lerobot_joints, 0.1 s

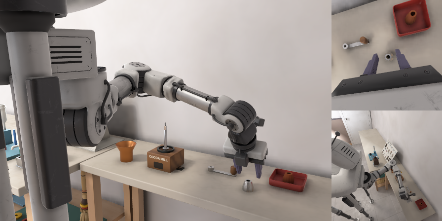R joints -37 99 100 125 -62 -84 75, 710 -133 60, 49 12 -86, 23 -97 0, 48. Torso joints 601. Base. Camera -24 -544 425, 67 71 -21, 72 -69 -1
{"j1.pos": -37.3, "j2.pos": 99.0, "j3.pos": 99.6, "j4.pos": 125.0, "j5.pos": -61.9, "j6.pos": -84.1, "j7.pos": 74.7, "grip.pos": 44, "t1.pos": 601.4, "forward.pos": 0.0, "left.pos": 0.0, "turn_left.pos": 0.0}

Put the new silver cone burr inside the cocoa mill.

{"j1.pos": -36.7, "j2.pos": 97.2, "j3.pos": 102.2, "j4.pos": 124.9, "j5.pos": -59.0, "j6.pos": -83.5, "j7.pos": 73.5, "grip.pos": 47, "t1.pos": 601.4, "forward.pos": -0.1, "left.pos": 0.1, "turn_left.pos": 0.0}
